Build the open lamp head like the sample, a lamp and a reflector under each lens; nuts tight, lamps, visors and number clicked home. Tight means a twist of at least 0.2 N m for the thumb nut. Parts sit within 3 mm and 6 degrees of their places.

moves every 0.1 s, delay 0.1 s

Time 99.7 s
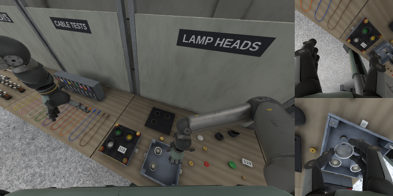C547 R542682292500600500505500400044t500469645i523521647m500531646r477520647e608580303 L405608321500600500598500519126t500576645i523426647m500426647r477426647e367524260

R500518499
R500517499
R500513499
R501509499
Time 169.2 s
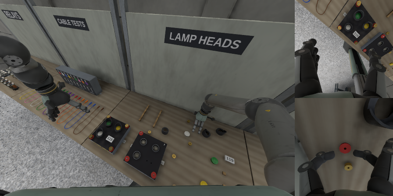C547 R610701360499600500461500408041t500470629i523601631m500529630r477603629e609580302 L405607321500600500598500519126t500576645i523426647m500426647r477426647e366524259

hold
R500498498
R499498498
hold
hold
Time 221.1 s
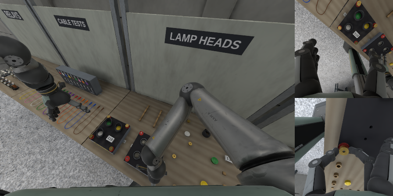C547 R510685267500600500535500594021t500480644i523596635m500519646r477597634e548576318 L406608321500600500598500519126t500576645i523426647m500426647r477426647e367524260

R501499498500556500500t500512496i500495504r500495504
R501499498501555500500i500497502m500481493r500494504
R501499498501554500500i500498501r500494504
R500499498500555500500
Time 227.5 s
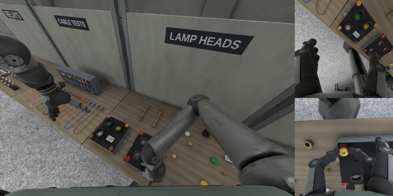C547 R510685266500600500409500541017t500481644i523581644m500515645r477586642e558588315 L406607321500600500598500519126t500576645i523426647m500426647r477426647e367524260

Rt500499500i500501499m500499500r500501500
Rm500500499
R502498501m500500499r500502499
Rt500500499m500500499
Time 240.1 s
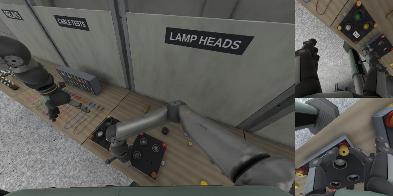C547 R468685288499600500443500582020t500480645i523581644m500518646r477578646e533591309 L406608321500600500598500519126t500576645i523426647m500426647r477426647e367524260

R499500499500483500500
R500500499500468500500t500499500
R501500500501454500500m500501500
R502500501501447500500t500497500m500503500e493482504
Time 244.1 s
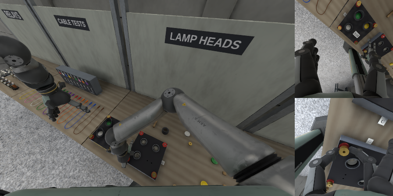C547 R468685288500600500511500599022t500480646i523602629m500519648r477603629e527576312 L406608321500600500598500519126t500576645i523426647m500426647r477426647e368524260

R501500499500547500500t500511495i500496504m500482492r500495504e508520498
R500499499501552500500t500513495i500494505m500480492r500492506
R500499499501553500500t500514495i500494505m500480492r500493505
R500499498500554500500t500513495i500494505r500494505
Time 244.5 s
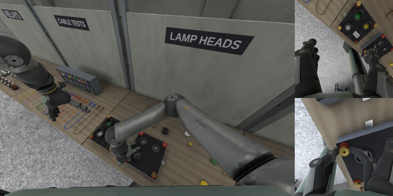C547 R468685288500600500579500561020t500481645i523597634m500518647r477595635e531585311 L406608321500600500598500519126t500576645i523426647m500426647r477426647e367524260

R500499498500553500500i500493505r500493504e502505499
R500499498500553500500i500493505r500493504e500500500
R500498498500553501500i500493504r500493504e500500500
R500498498500553501500i500493504r500493504e501501500
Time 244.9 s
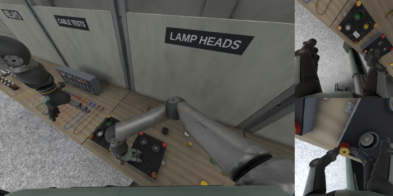C547 R468685288500600500599500486020t500481645i523589639m500519647r477587640e532587310 L406608321500600500598500519126t500576645i523426647m500426647r477426647e367524259

R500499498500553500500i500493504r500493504e499499500
R500499498500553500500i500493504r500493504e497497500
R500498498500553500500e499499500
R499498498500554500500e499499500
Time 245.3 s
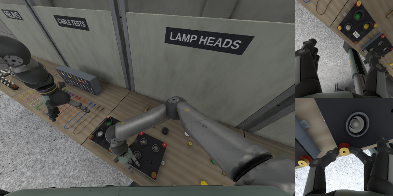C547 R468685288500600500559500420020t500481645i523582644m500519647r477580644e532587310 L406608321500600500598500519126t500576645i523426647m500426647r477426647e367524259

R499499498500553501500e501501500
R499498498500553501500e499499500
R499498498500553500500e499501499
R499499498500553500500e497497500
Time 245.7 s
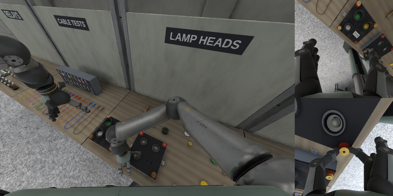C547 R468685288500600500494500400020t500481645i523580644m500519647r477579645e532587310 L406607321500600500598500519126t500576645i523426647m500426647r477426647e367524259

R499498498500553501500
R499498498500553501500e499499500
R499498499500553500500
R499498499500554500500e497497500
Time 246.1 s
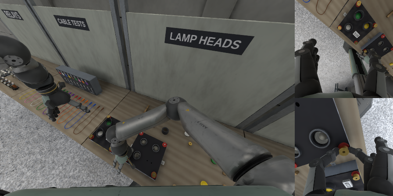C547 R468685288500600500424500435020t500481645i523580644m500518647r477579645e532588310 L406608321500600500598500519126t500576645i523426647m500426647r477426647e367524260

R499498499500553500500e498496501
R499498499501553500500e498495501
R499498499501553501500e500500500
R499498499500553501500e500500500
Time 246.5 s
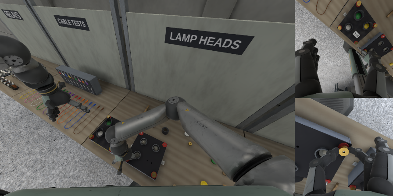C547 R468685288500600500400500509020t500480645i523580644m500518646r477579645e531587310 L406608321500600500598500519126t500576645i523426647m500426647r477426647e367524260

R500498500500552500500
R500498500500552500500e503511497
R500498499500550501500
R500498499500532501500
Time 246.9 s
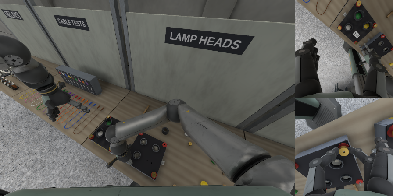C547 R468685288500600500443500582020t500480645i523580644m500518646r477579645e534591309 L406607321500600500598500519126t500576645i523426647m500426647r477426647e368524260

hold
hold
hold
R500498499501499500500t500507498m500490497
R500498499500496500500t500501500m500499500
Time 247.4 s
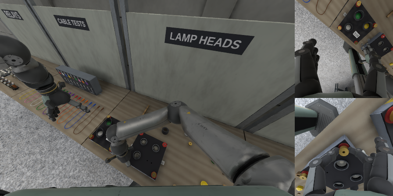C547 R468685288499600500451500587020t500480645i523580644m500518646r477579645e534592309 L406607321500600500598500519126t500576645i523426647m500426647r477426647e367524260

R500498499500491500500t500499500m500501500
R500499499500484500500
R501499499500468500500t500500499m500501499
R502499499500453500500t500499499e493483504
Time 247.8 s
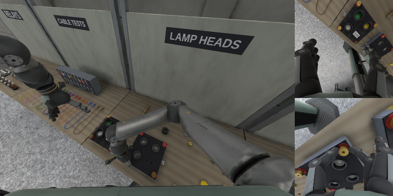C547 R467685288499600500434500576024t500478645i523580644m500519647r477579645e533590310 L406607321500600500598500519126t500576645i523426647m500426647r477426647e367524260

R502499500501447500500t500496499i500501499m500505500r500502499
R502500500500446500500t500496499i500511493r500512493
R502500499500445500500t500496500i500516490r500514492e490482502
R501499499500445500500t500498500i500516490r500514492
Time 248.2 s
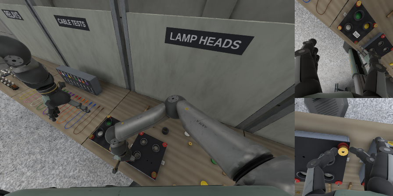C547 R468685288500600500400500507031t500475644i523585641m500523647r477585642e530582311 L406608321500600500598500519126t500576645i523426647m500426647r477426647e368524260

R501499499500446500500t500500501i500512491r500513491e496491501
R501499499500444500500i500507494r500510492e498497500
R502499499500445500500t500501500i500504497e500500500
R501499499500445500500e499502499
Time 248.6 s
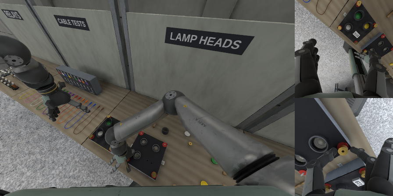C547 R468685288500600500421500439032t500474645i523598633m500524647r477599632e528579312 L406608321500600500598500519126t500576645i523426647m500426647r477426647e368524260

R501500499500446500500r500504497e497499499
R501500499500446500500e499502499
R501499499500446500500r500503497e500500500
R501499499500446500500i500501499r500501499e500500500
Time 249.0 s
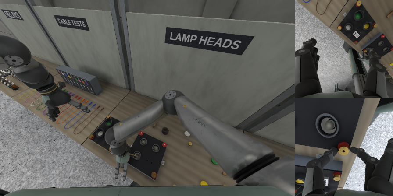C547 R467685288500600500491500400032t500474645i523602630m500524647r477602630e528580311 L406608321500600500598500519126t500576645i523426647m500426647r477426647e368524260

R501499499500445500500e501501500
R501499499500445500500e499499500
R501499499500446500500e500500500
R501499499500445500500e500499500
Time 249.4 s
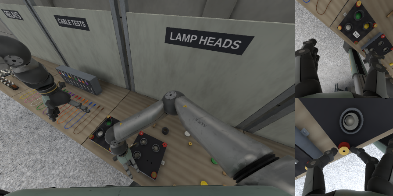C547 R467685288500600500574500432032t500475645i523603629m500524647r477603629e528579311 L406607321500600500598500519126t500576645i523426647m500426647r477426647e368524260

R501500499500445501500e500500500
R501500499500445501500e500501500
R502499499500445500500e500500500
R501499499500445500500e499502499
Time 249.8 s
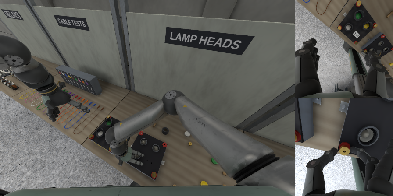C547 R468685288500600500600500498032t500475645i523603629m500524647r477603629e528579312 L406607321500600500598500519126t500576645i523426647m500426647r477426647e368524260

R501499499500445500500e498500499
R501499499500446500500e500500500
R501499499500445501500e498497500
R501500499500445501500e499498500
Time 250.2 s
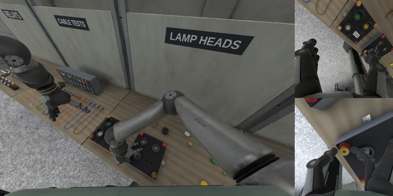C547 R468685288500600500562500578032t500475645i523603629m500524647r477603629e528579312 L406608321500600500598500519126t500576645i523426647m500426647r477426647e368524260

R501499499500444500500
R502499499500449500500
R501499499500469500500
R501499499500488500500
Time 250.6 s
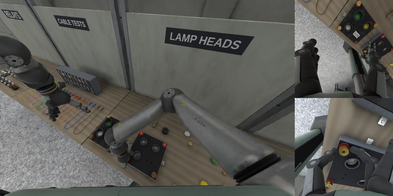C547 R468685288500600500497500600032t500475645i523603629m500524647r477603629e526575311 L406608321500600500598500519126t500576645i523426647m500426647r477426647e367524260

hold
hold
R501500499500502501500t500501500m500498500
R501500499500504501500t500505500m500495500
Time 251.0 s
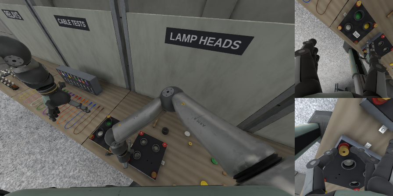C547 R468685288500600500486500599032t500475645i523603629m500524647r477603629e526574311 L406608321500600500598500519126t500576645i523426647m500426647r477426647e368524260

R501499499501506500500
R501499499501509500500m500495500
R501499498500517500500t500504500m500495500
R501499499500526500500t500501500m500499500
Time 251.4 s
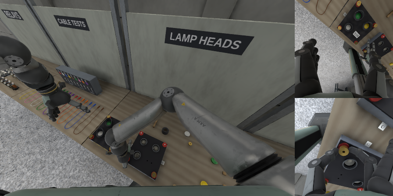C547 R468685288499600500499500600023t500478645i523603629m500519647r477603629e527576312 L406608321500600500598500519126t500576645i523426647m500426647r477426647e368524260

R501499499500537500500t500505499i500498502m500492497r500498502
R501499499500548500500t500509497i500494505m500484494r500494505e508521498
R501499499500552500500t500512495m500479491
R501499498500554500500i500494505m500480492r500494505
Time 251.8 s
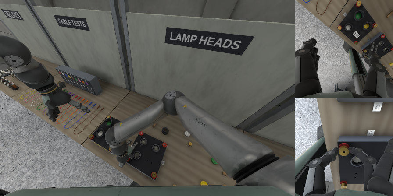C547 R468685288500600500547500588021t500480645i523601631m500519647r477601631e529581311 L406608321500600500598500519126t500576645i523426647m500426647r477426647e368524260

R501499498500554500500t500512496i500494505m500480492r500494505
R500499497500553500500t500512496i500494505r500494505e501504499
R500499497501553500500i500493505r500493505 L501499498
R500499497501552500500e499501499
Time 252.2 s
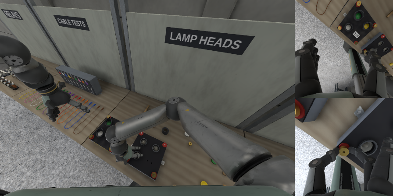C547 R468685288500600500599500517020t500481644i523593637m500518646r477593637e532587310 L406607321500600500598500519126t500576645i523426647m500426647r477426647e367524259

R500499497500553501500e500500500
R499498497500553501500i500497502r500497502e499498500
R499498497500554501500e498498500
R499499497500554501500e498499500
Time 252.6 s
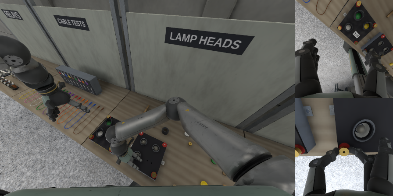C547 R468685288500600500587500450020t500481644i523589640m500518646r477589640e532587310 L406608321500600500598500519126t500576645i523426647m500426647r477426647e367524259

R498499497500553501500e498499500
R498498498500553501500e499501499
R498498498500554501500e499501499
R498499498500553501500e499499500
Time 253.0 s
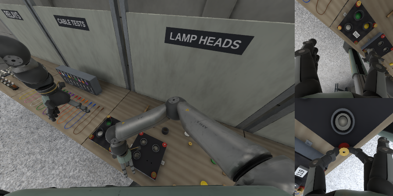C547 R468685288500600501524501403020t500480645i523587641m500518646r477587641e532587310 L405608321500600500598500519126t500576645i523426647m500426647r477426647e367524259

R498499499500553501500e497495501
R498498499500553501500
R498498499500554500500e499499500
R498498500500554500500e498497500
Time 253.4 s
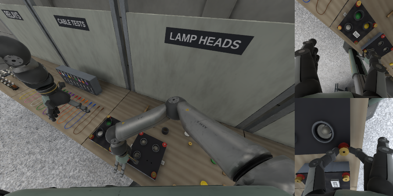C547 R468685288500600500439500421020t500480645i523587641m500518646r477587641e532588310 L405608321500600500598500519126t500576645i523426647m500426647r477426647e367524260

R498499500500553501500e498495501
R499499500500553501500e500500500
R499498500501554500500e499499500
R499498501501553500500e499501499
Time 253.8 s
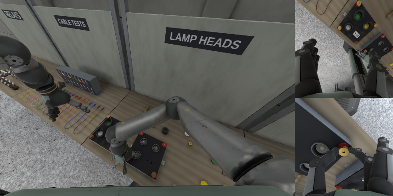C547 R468685288500600500401500489020t500480645i523587641m500517646r477587641e531587310 L406608321500600500598500519126t500576645i523426647m500426647r477426647e367524260

R500499501500554501500e500500500
R500499500500553501500
R500498500500553500500e503511497
R501498500500551500500
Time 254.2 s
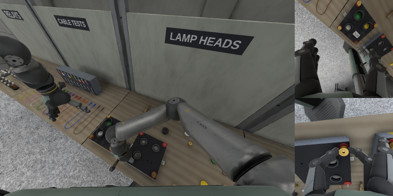C547 R468685288500600500423500563020t500480645i523587641m500517646r477587641e533590310 L406608321500600500598500519126t500576645i523426647m500426647r477426647e368524260

R501498500501531500500
R501499499501511500500
hold
Rt500511496m500484494
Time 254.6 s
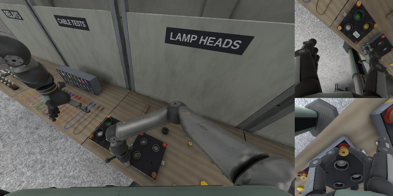C547 R468685288500600500452500588020t500480645i523587641m500517646r477587641e534593309 L406608321500600500598500519126t500576645i523426647m500426647r477426647e368524260

Rt500507498m500490497
Rt500506498i500501499m500492497r500501499
R501498499
hold
R501498500i500498501r500499501
hold
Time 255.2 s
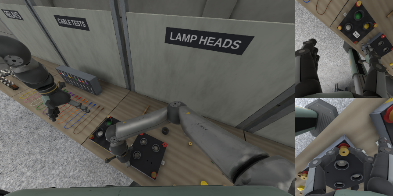C547 R468685288500600500452500588021t500480645i523587641m500518647r477587641e534592309 L406608321500600500598500519126t500576645i523426647m500426647r477426647e368524260

Rt500507498i500497502m500490497r500498501
Rt500508497i500497501m500488496r500502499
R501498499500499500500t500504499i500499500m500494498r500502499
R501498499500498500500t500501500i500502499m500501500r500503498e498491503
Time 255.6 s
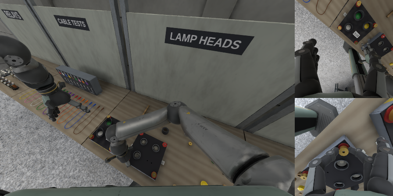C547 R468685288500600500452500588021t500479645i523583643m500518647r477585643e534592309 L406608321500600500598500519126t500576645i523426647m500426647r477426647e368524260

R501498499500494500500t500499500i500503499e495486504
R501499499500489500500m500501500e496486504
R502499499500476500500t500499500m500501500
R502499499500459500500m500501500
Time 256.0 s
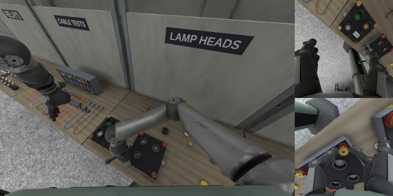C547 R468685288500600500435500576024t500477645i523586642m500520647r477587641e532587310 L406608321500600500598500519126t500576645i523426647m500426647r477426647e368524260

R501499499500450500500t500496500m500504500
R501500499500447500500
R501500499500446500500
R501499499500446500500i500506495m500502500r500506496
